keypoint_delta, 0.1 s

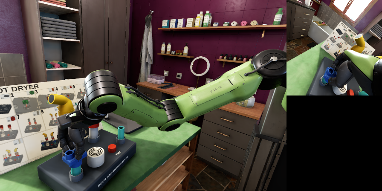R -169 280 357, -2 100 5, -80 -5 60, 33, tips 15 24 124, 24 71 125, 6 72 125, -10 40 64. Base. Camera 431, 2 30 96, 100 -7 0

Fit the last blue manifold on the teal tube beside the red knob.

R500500500503501497496500503t501496500i500501500m500501500r500500501 B500500500
